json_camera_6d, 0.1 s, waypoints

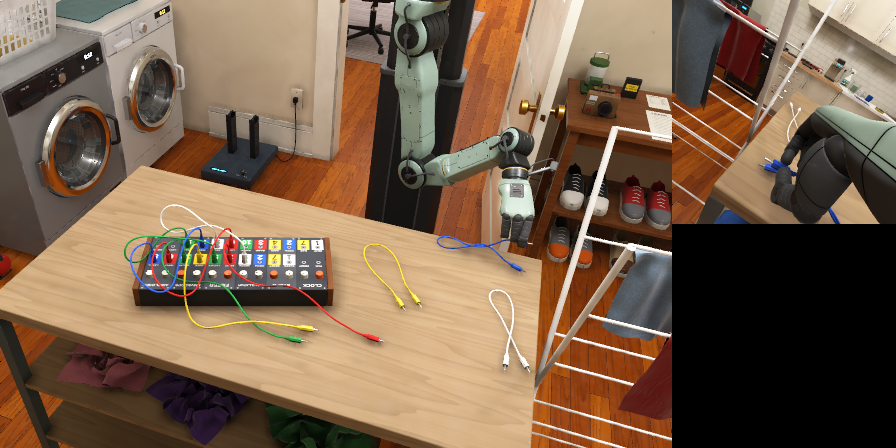R 467 52 1525, 4 90 43, -21 42 -88, 0, tips 22 42 129, 25 66 131, 8 52 83, -13 50 74. Base. Camera 993, 6 -79 -60
{"arm": {"position": [0.467, 0.052, 1.525], "rotation": [0.977, 0.056, -0.206, -0.210, 0.423, -0.881], "gripper": 0.000, "thumb": [0.022, 0.042, 0.129], "index": [0.025, 0.066, 0.131], "middle": [0.008, 0.052, 0.083], "ring": [-0.013, 0.050, 0.074]}, "base": [0.000, 0.000, 0.000]}

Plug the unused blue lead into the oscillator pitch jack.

{"arm": {"position": [0.469, 0.033, 1.500], "rotation": [0.975, 0.032, -0.218, -0.213, 0.390, -0.896], "gripper": 0.000, "thumb": [0.023, 0.053, 0.123], "index": [0.026, 0.056, 0.125], "middle": [0.008, 0.052, 0.082], "ring": [-0.013, 0.049, 0.075]}, "base": [0.000, 0.000, 0.000]}
